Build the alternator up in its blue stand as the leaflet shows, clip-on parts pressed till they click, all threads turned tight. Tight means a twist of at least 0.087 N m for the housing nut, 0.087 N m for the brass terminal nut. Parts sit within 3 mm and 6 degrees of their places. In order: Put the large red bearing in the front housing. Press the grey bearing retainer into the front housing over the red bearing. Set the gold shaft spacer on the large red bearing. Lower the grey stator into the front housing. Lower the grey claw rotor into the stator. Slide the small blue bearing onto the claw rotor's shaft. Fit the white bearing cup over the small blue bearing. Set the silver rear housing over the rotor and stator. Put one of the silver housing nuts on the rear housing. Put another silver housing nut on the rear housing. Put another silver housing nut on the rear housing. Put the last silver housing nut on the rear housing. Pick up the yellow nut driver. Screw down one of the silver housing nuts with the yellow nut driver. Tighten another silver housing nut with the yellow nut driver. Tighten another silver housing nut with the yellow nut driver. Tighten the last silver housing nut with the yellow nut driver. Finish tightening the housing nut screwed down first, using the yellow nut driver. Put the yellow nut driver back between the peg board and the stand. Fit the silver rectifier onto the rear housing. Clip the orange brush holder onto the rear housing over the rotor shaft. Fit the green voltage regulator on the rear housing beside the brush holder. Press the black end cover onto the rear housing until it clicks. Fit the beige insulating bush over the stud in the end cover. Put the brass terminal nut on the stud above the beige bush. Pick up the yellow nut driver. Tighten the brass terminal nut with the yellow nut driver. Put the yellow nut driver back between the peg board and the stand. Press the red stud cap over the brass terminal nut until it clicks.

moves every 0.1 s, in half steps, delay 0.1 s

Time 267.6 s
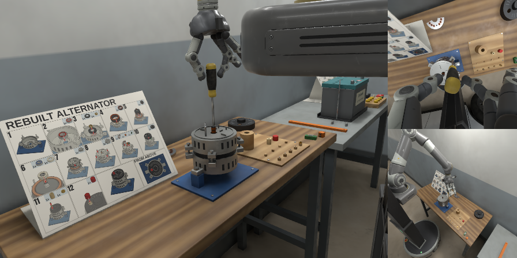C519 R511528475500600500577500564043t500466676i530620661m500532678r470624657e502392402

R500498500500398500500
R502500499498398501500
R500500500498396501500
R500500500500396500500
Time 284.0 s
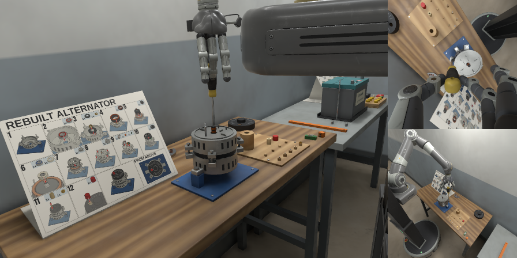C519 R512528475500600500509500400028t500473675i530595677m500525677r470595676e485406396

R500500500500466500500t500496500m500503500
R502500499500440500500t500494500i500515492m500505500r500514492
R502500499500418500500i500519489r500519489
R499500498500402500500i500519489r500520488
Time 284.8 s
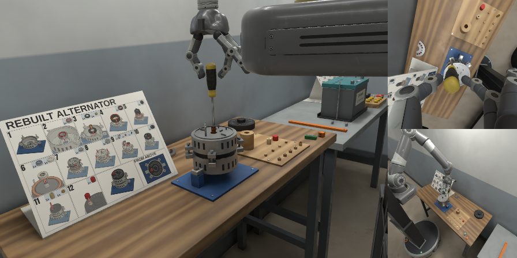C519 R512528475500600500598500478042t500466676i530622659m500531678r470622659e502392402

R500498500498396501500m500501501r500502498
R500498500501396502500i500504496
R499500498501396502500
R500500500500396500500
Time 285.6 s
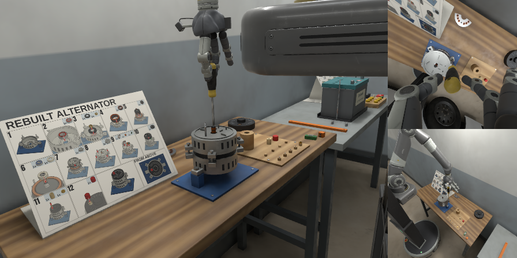C519 R512528475500600500524500597043t500466676i530620661m500532678r470625657e519385409

R500498500500396500500i500503497
R500500500500396500500
R502500499500396500500
R500500500500396500500i500503497
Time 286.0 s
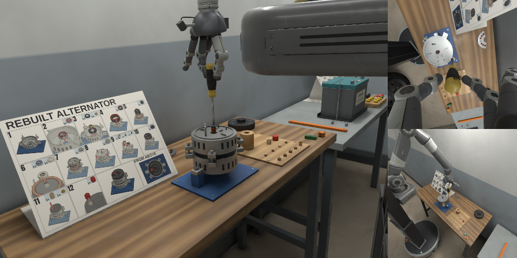C519 R511528475500600500445500584043t500466676i530619662m500532678r470625657e526384412

R500500500498396501500
R500500500500396500500i500506495
R500500500500396500500i500507494
R502500499500396500500
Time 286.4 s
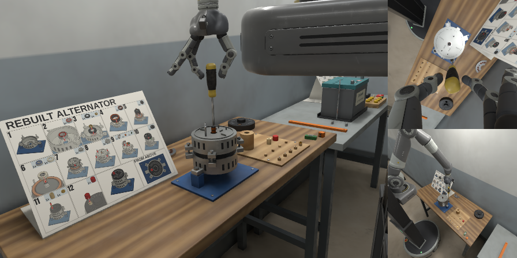C519 R512528475500600500401500517043t500466676i530620661m500532678r470625657e533383414

R501500502500396500500
R500500500500396500500
R500500500500396500500
R500500500500396500500
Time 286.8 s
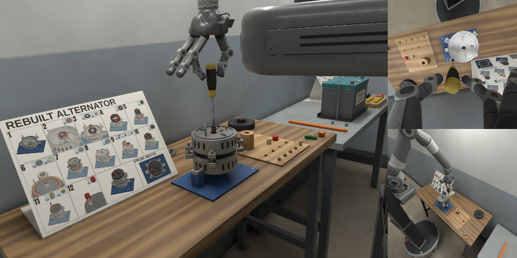C519 R512528475500600500427500431043t500466676i530625657m500532678r470625657e541383418

R500500500500396500500
R500500500500400500500
R500500500498412501500
R500500500500430500500
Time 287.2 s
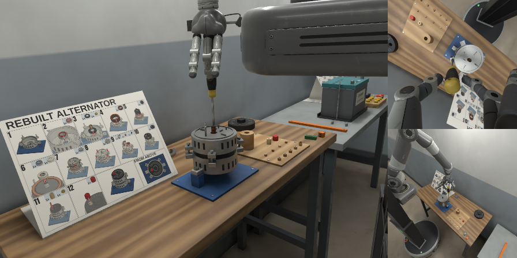C519 R512528475500600500488500401043t500466676i530625657m500532678r470625657e546384420

R500500500500462500500
hold
R500500500500500500500
R500500500
Rt500505500m500495500
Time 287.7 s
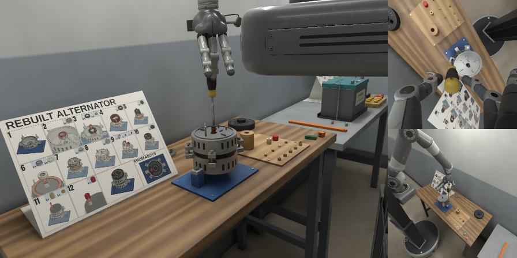C519 R512528475500600500513500401043t500466676i530625657m500532678r470625657e548384421

R499500498500502500500t500512500m500487500
R497500499500504500500t500509497i500499501m500487496r500498502
R498500501500504500500t500503500i500500499m500497500r500501500
R500500500500510500500t500507498i500499500m500489497r500499501
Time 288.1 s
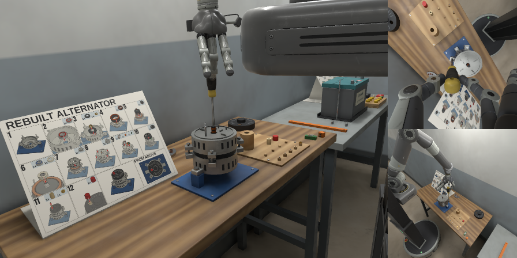C519 R511528475500600500511500401028t500473676i530624657m500524678r470624657e548384421

R502498499500532500500t500519494i500497502m500471489r500495504
R500498500500558500500t500531487i500496504m500455476r500492506
R498498501500580500500t500534484i500494504m500452472r500493506
R500498500500596500500t500532485i500494504m500453473r500495504
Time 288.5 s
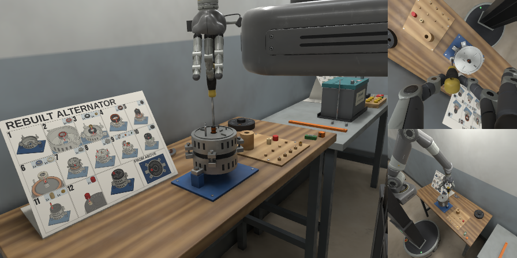C519 R511528475500600500478500402025t500474676i530617664m500523678r470615665e546384420

R500498500500600500500t500531486i500493505m500454475r500496503
R500498500500602500500t500530487i500492505m500455476
R500498500500602500500t500529487i500492505m500456476r500497502
R500498500499602498500i500493504m500457477r500498501
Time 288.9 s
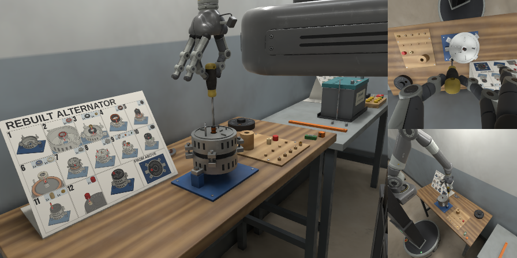C519 R511528475499600500415499447025t500475675i530608670m500523678r470610669e541384418

R502498499499602498500t500528487i500493504r500498501
R501498497502600499500i500494503r500498501
R499500498502600499500t500528488i500495503r500496502
R500498500500602500500i500496502r500495503
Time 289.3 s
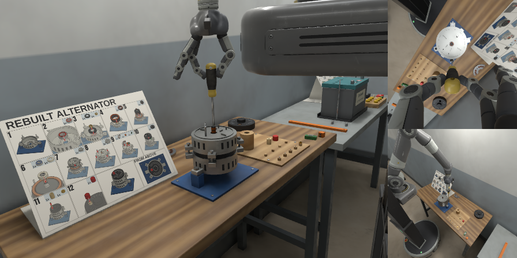C519 R511528475500600500403500524025t500475675i530600674m500523678r470607671e535383415

R500498500499602498500
R500500500499600498500r500495502
R499500498500600500500
R501500497500602500500i500498500r500497501
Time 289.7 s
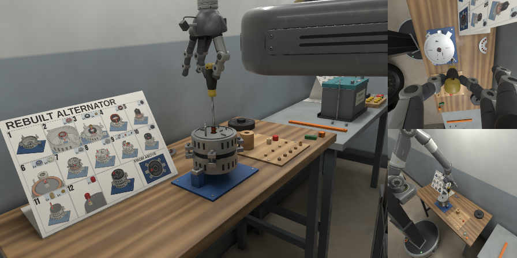C519 R511528475500600500449500586025t500475675i530597676m500523678r470601674e528384413

R502500499500602500500r500495502
R500498500500600500500
R499498498498600501500
R499500498498602501500
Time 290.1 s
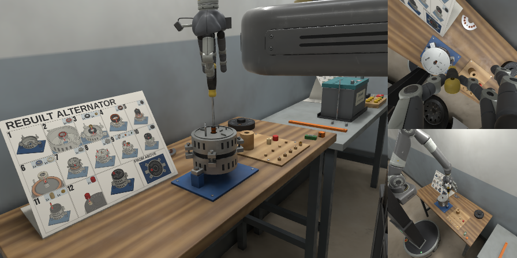C519 R511528475500600500526500597025t500475675i530595676m500523678r470596676e522385410

R500500500500602500500
R498498501500600500500
R497500499500600500500
R500500500500602500500e450518483
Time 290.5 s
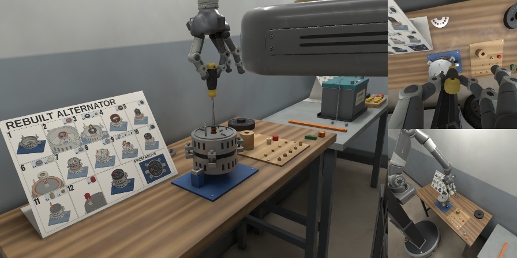C519 R511528475500600500587500549025t500475675i530595676m500523678r470595676e514387407

R500500500500602500500
R498500501500600500500
R500498500500600500500
R500498500500602500500
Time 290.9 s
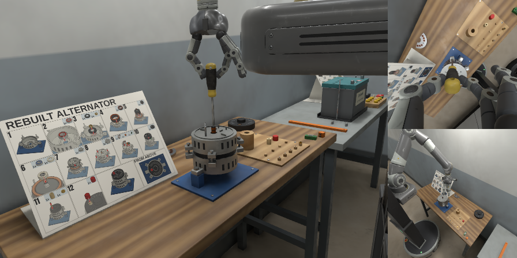C519 R511528475500600500596500472025t500475675i530595676m500523678r470595676e503392403

R500500500500602500500
R500500500500598500500
R500500500500586500500
R500500500500568500500
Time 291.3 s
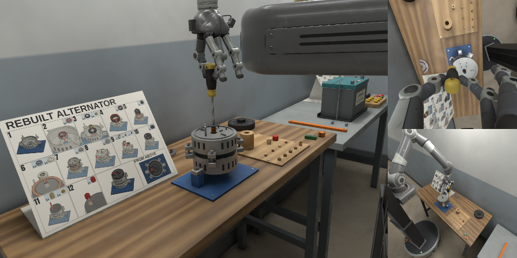C519 R511528475500600500542500409025t500475675i530595676m500523678r470595676e490401398

R502500499500538500500
hold
hold
hold
